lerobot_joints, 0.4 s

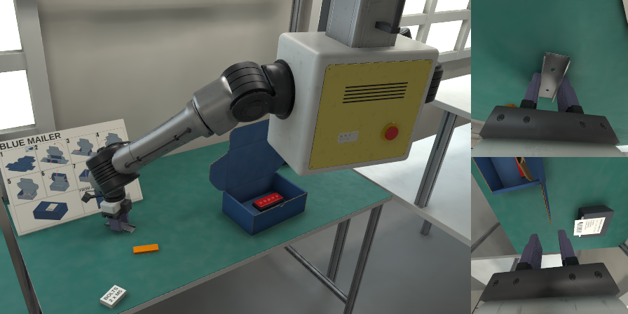R joints 91 36 -118 102 85 -63 -40, 500 -176 1069, 0 0 -100, 95 30 0, 31. L joints 24 52 -55 65 70 -60 55, 412 488 817, -7 -8 -99, 76 -65 0, 31. Torso joints 542. Base. Camera -767 589 1733, 80 -34 -49, -35 -93 7
{"right_j1.pos": 91.0, "right_j2.pos": 35.9, "right_j3.pos": -117.9, "right_j4.pos": 102.2, "right_j5.pos": 84.7, "right_j6.pos": -63.1, "right_j7.pos": -40.2, "right_grip.pos": 33, "left_j1.pos": 24.2, "left_j2.pos": 52.1, "left_j3.pos": -54.6, "left_j4.pos": 65.5, "left_j5.pos": 70.1, "left_j6.pos": -60.0, "left_j7.pos": 55.1, "left_grip.pos": 33, "t1.pos": 542.5, "forward.pos": 0.0, "left.pos": 0.0, "turn_left.pos": 0.0}

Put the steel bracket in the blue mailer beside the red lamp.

{"right_j1.pos": 91.1, "right_j2.pos": 36.0, "right_j3.pos": -117.9, "right_j4.pos": 102.3, "right_j5.pos": 84.8, "right_j6.pos": -63.1, "right_j7.pos": -40.2, "right_grip.pos": 33, "left_j1.pos": 24.6, "left_j2.pos": 56.6, "left_j3.pos": -56.5, "left_j4.pos": 74.9, "left_j5.pos": 69.9, "left_j6.pos": -61.8, "left_j7.pos": 58.6, "left_grip.pos": 26, "t1.pos": 541.9, "forward.pos": 0.0, "left.pos": 0.0, "turn_left.pos": 0.0}
